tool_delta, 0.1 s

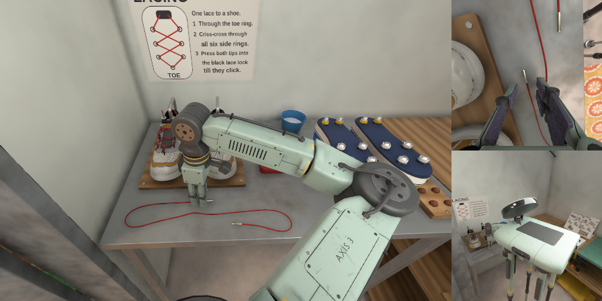R -71 481 354, 0 100 -1, -19 -1 -98, 36. Base. Head -17 41. Camera 516, 0 66 75, 100 0 0

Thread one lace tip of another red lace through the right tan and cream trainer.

R499500499501500475500 B500500500
